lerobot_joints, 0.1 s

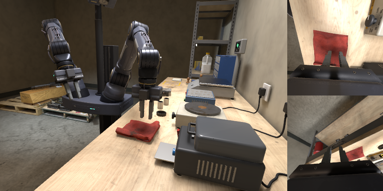R joints -42 45 0 80 -4 45 -16, 470 183 115, 17 41 -89, -86 50 7, 25. L joints 27 26 -5 76 -16 68 -30, 449 505 69, 0 0 -100, 5 100 0, 24. Torso joints 496. Camera 1036 672 321, -92 -28 -27, -30 95 3
{"right_j1.pos": -41.9, "right_j2.pos": 45.3, "right_j3.pos": -0.2, "right_j4.pos": 79.6, "right_j5.pos": -4.0, "right_j6.pos": 44.7, "right_j7.pos": -16.2, "right_grip.pos": 23, "left_j1.pos": 27.4, "left_j2.pos": 25.5, "left_j3.pos": -5.4, "left_j4.pos": 76.3, "left_j5.pos": -16.0, "left_j6.pos": 67.9, "left_j7.pos": -30.2, "left_grip.pos": 22, "t1.pos": 495.8}

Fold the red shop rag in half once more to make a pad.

{"right_j1.pos": -48.6, "right_j2.pos": 45.5, "right_j3.pos": -4.9, "right_j4.pos": 81.3, "right_j5.pos": -4.3, "right_j6.pos": 43.5, "right_j7.pos": -4.1, "right_grip.pos": 23, "left_j1.pos": 25.2, "left_j2.pos": 22.1, "left_j3.pos": -5.3, "left_j4.pos": 81.9, "left_j5.pos": -16.9, "left_j6.pos": 66.6, "left_j7.pos": -27.7, "left_grip.pos": 22, "t1.pos": 495.8}
